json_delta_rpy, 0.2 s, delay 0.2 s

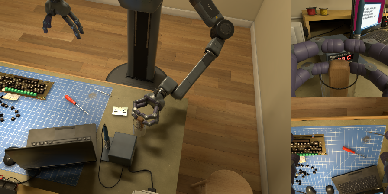R 476 -306 336, 0 0 -100, 0 100 0, 151, tips 22 -87 176, 22 87 176, -22 87 176, -22 -87 176. L 776 161 128, 91 -40 -5, -40 -91 0, 0, tips 22 13 150, 22 -3 148, -22 -24 155, -22 24 156. Camera 1443 279 1188, -61 -9 -79, -20 98 5

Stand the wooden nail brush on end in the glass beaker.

{"left": {"grip": 0.06, "thumb": {"thumb_x": 0.0, "thumb_y": -3.6, "thumb_z": -2.7}, "index": {"index_x": 0.0, "index_y": 6.1, "index_z": -3.7}, "middle": {"middle_x": 0.0, "middle_y": 6.4, "middle_z": -3.3}, "ring": {"ring_x": 0.0, "ring_y": -5.9, "ring_z": -2.7}}}
